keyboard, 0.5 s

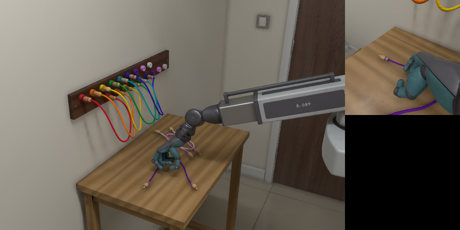R -15 759 1152, 1 88 -47, -93 18 32, 12, tips 17 26 104, 17 69 105, 6 36 87, -9 32 78, -18 32 70. Base. Camera 784, 0 42 91, 100 -1 0

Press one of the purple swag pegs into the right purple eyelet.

> a37 r1 s68 k3 e1 j1 x3 thumb 1 2 0 index 1 -2 0 ring 0 -1 2
